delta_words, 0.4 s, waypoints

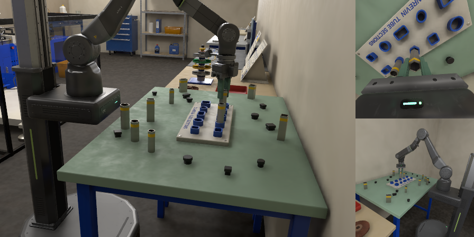R 183 314 1175, 0 100 0, 66 0 75, 27. Base. Camera 431, 1 33 94, 100 -3 0

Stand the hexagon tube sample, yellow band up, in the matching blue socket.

R right 1 down 16 away 1 close 27 B500500500
